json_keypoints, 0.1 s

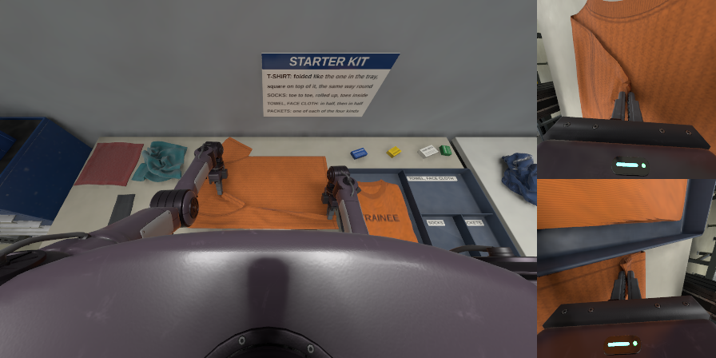R 331 -272 24, -56 -1 -83, -83 -1 56, 4. L 449 229 25, -56 -1 -83, 83 1 -56, 5. Base. Head 0 63. Camera 119 0 810, 45 0 -89, 0 -100 0
{"right": {"points": [398.9, -271.3, 123.3, 341.3, -272.0, 17.4, 321.3, -272.1, 31.0]}, "left": {"points": [516.0, 229.4, 124.1, 458.9, 228.8, 17.8, 438.6, 228.7, 31.6]}, "base": [0.0, 0.0, 0.000], "head": [-0.001, 1.100]}

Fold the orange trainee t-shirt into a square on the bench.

{"right": {"points": [397.7, -271.4, 123.8, 342.1, -272.0, 16.7, 320.5, -272.2, 31.0]}, "left": {"points": [515.2, 229.3, 124.8, 460.3, 228.8, 17.2, 438.1, 228.6, 31.9]}, "base": [0.2, 0.0, 0.000], "head": [0.001, 1.099]}
